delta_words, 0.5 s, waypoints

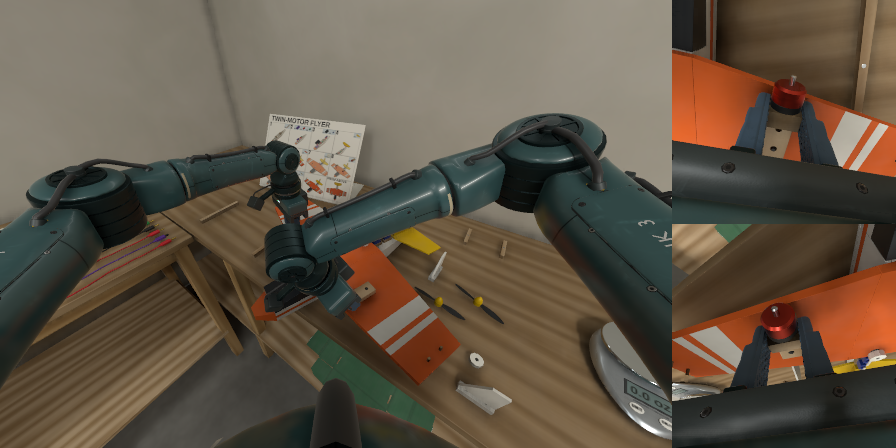R 24 396 270, 40 87 27, -56 0 83, 27. L -115 399 478, 0 100 2, -56 -1 83, 27. Base. Head 0 38. Camera 494, 0 62 79, 100 0 0

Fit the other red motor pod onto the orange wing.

R down 6 close 6 L right 1 down 6 close 6 B500500500
